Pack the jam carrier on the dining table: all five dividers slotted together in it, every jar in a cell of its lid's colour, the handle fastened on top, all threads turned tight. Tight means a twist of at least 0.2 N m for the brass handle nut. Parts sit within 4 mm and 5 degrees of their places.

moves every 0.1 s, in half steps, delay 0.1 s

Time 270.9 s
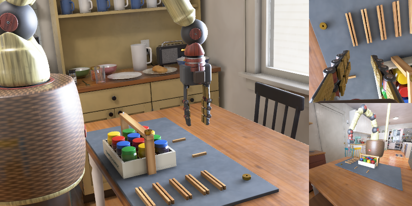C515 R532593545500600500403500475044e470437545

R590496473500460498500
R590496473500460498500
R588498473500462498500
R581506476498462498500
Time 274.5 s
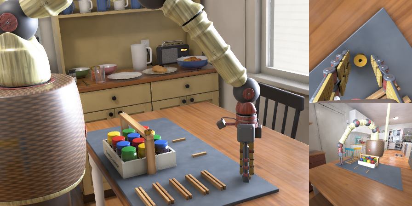C515 R567640535500600500472500404044e498490539

hold
hold
hold
hold
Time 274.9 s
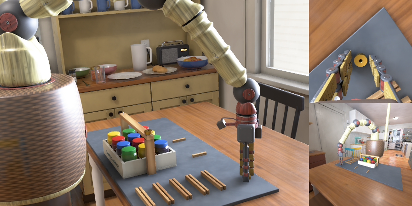C515 R567640536500600500472500404033e498490539

hold
hold
hold
hold
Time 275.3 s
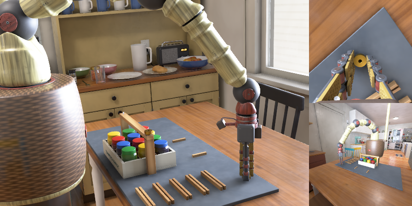C515 R567640536500600500472500404024e498490539

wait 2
R498484500
R498470500
R498448500
R496434501
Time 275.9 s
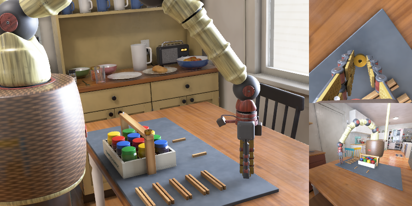C515 R567637535500600500472500404024e497488539

R498426502
R498430502
R498446500
R498464500
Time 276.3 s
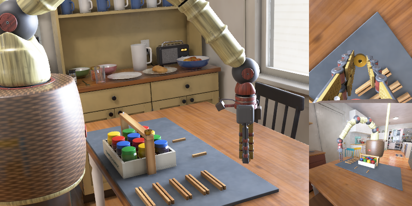C515 R567623536501600500472500404024e495477539

R498482500
hold
hold
R498478502500492500500
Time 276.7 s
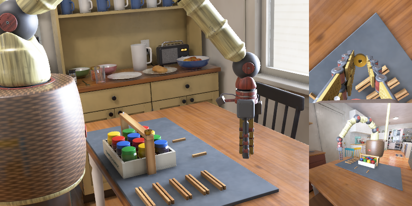C515 R567620535500600500472500404024e494474539

R496458501500484500500
R498430500500474498500
R496414499500466500500
R498402502500462500500
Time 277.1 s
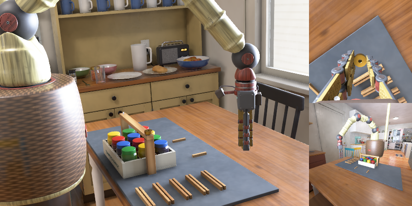C515 R567611535501600500486501401024e492468539

R495402503500460502500
R486412510500460502500
R477424518500458502500
R462444530500458500500
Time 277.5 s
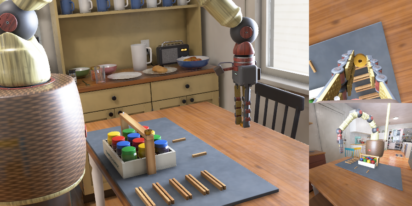C515 R565592537500600500514500401024e486454540

R450458540500460500500
R436476552500460502500
R429488559500460502500
R422498563500458502500
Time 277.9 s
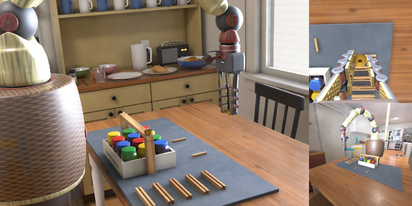C515 R555585545500600500543500410024e478444544

R422496563502458500500
R422496563502460500500
R422496563502460500500
R422498562500460502500
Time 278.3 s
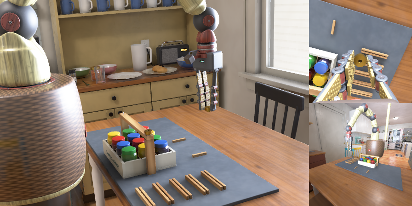C515 R539585559500600500567500426024e470437551

R422498562500460502500
R422496562500460500500
R422496562502458500500
R420496561502458502500
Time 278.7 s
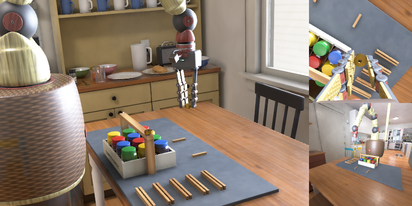C515 R523585572501600499586499449024e462431559

R422498562502460502500
R423498560500460502500
R425498560502460500500
R423496560502460500500
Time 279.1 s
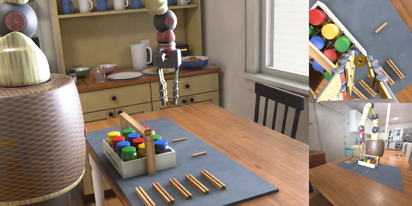C515 R507585585500600499597499476024e455428566

R423496560502460500500
R422496562500458502500
R422498562502458502500
R424498562502460500500
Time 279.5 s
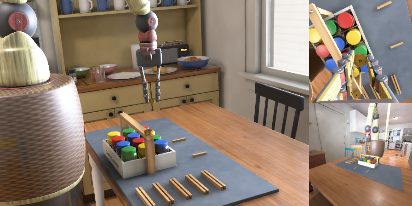C515 R491585599501600499600500506024e446425573

R423498560502460500500
R423496560502458502500
R425496560502460502500
R429496559502462502500
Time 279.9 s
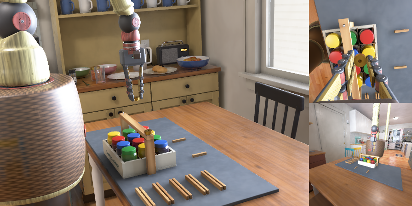C515 R475586612501600499594500535024e438423580

R434498551502466500500
R448500540502474500500
R465504528502482502500
R483508515502490502500
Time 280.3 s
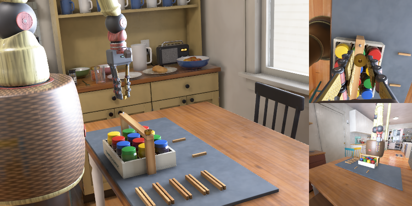C515 R463586622501600499584499554024e431423586

R493512505
R498510498
hold
hold
